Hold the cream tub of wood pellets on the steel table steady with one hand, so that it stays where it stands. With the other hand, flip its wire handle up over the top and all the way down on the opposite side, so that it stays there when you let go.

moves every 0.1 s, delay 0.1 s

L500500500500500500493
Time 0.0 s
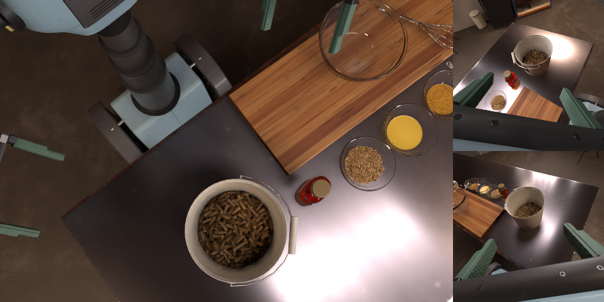C581 R432664257575563479476496403110e339683263 L529657316483565426419534548110e557680400

R504504498 L501506495501497504500
R511511495 L502516487503493509492
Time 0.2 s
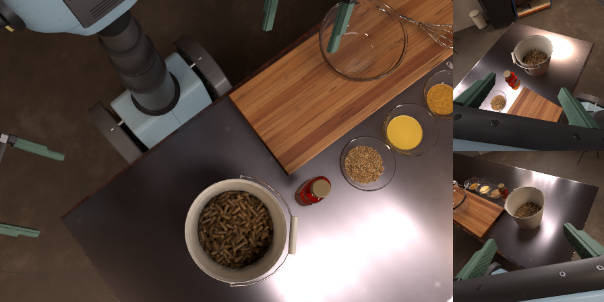C581 R432665257575563479476496403110e339683263 L529658316483565426419534547103e557680400

R515519492500499499500 L503523482505490512500
R516525491500499498500 L504524481506489513493
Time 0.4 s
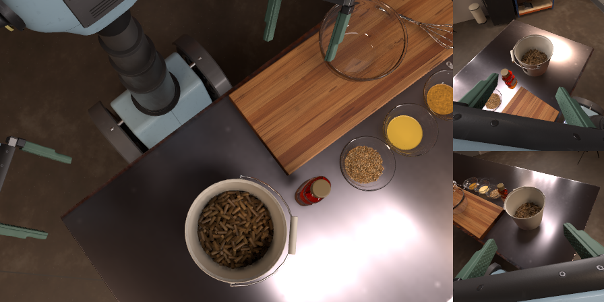C581 R435668255575563479476496403110e339684263 L529662313483566426413525543095e557681400

R514530492500499498500 L504523481505489514500
R513533493500499498500 L504523481505489514493
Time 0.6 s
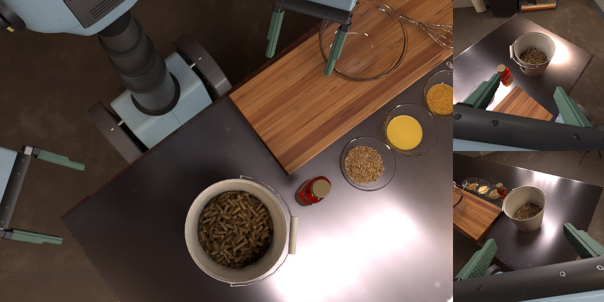C581 R439674253576562480477496403110e341688263 L530667309482567428408514536088e556684398

R512534492500498498500 L505523482505489513500
R512535492500498498500 L505523482505489513492
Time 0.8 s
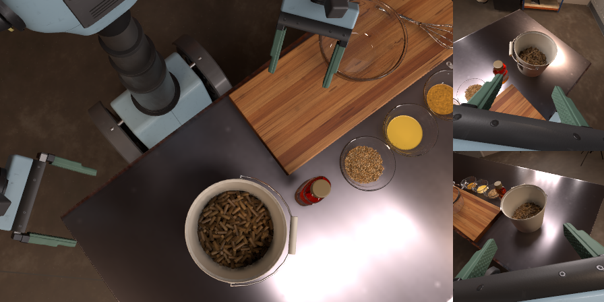C581 R442681251577561481478497402110e342694265 L531672304481568429404503529081e556686396

R511535493500499497500 L505523481505488513500
R511535494500499497500 L504523482505489513493
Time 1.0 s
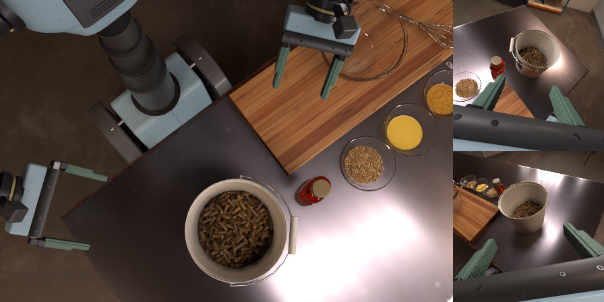C581 R445691249579559482480497402110e343704269 L532678299480569431402489518073e554690393

R511535494500498497500 L504523482505489513500
R512535494500498497500 L504523481505489513493
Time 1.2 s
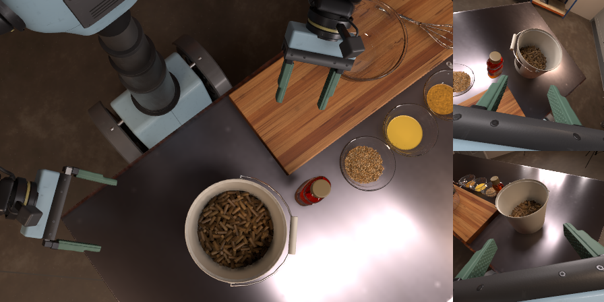C581 R447699248580557483481498402110e343710272 L533684295478570432403479509066e553692391

R512535494500498497500 L504523481505489513500
R513535495500498497500e507524516 L504523482504489513493
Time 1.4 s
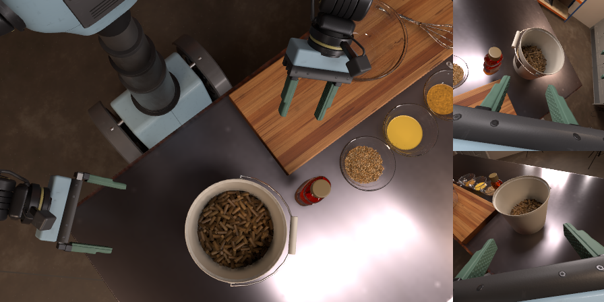C581 R450706246582555484483498402110e344714275 L534689291477570433405469500059e552695388

R515534496500498496500 L503523482504489513500
R516534496500497496500 L502523481505489513492
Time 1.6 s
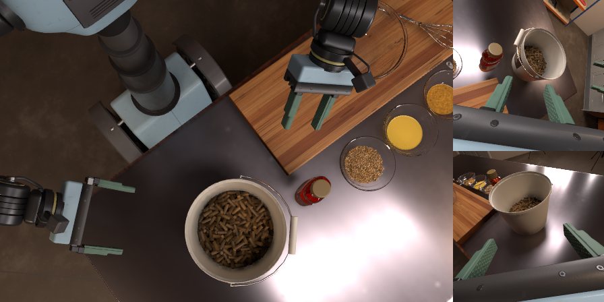C581 R452712245583553486484499401110e345717277 L535692288476570433408462494052e551696387

R517533495500497496500 L502523481505488513500
R518532495500497496500 L500523481505489513500
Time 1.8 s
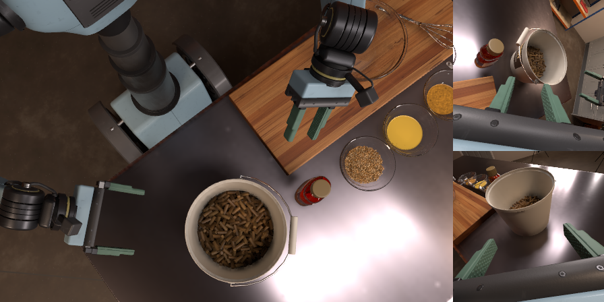C581 R456720244585551488486499401110e347722280 L535697284475570434413453484044e550698384

R519530497500498496500 L499522481505489513500
R519529497500498496500 L499522480505489513500
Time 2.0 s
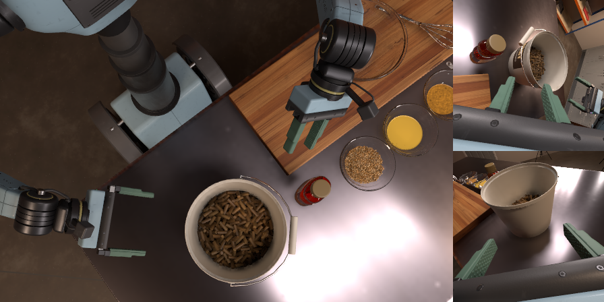C581 R460727243587548489488499401110e350725282 L535703280473570434420446475044e548700382

R518525497500497496500 L498522480505489513500
R518521498500497496500 L497523480505489513500
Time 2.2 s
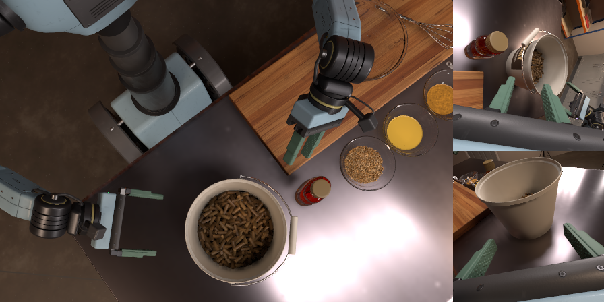C581 R464733243589545491490500401110e353729284 L534707275471570435428439466044e546702379

R516518498500498497500 L496522481504489513500
R514516499500499497500 L495520482504489513500
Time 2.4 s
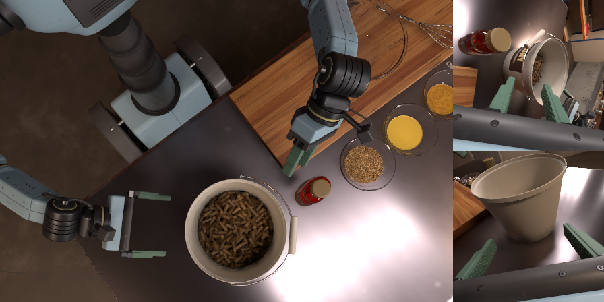C581 R468737242590543493492500400110e356731285 L534712271470570435438434458044e544704375

R510510500500499498500 L496514487503492509500
L498507494
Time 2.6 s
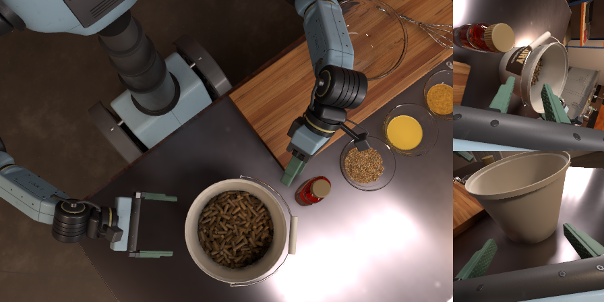C581 R471741242591541494493500400110e359732285 L533716267468569435448430452044e542706373

hold
R499500500 L500499501500500500500
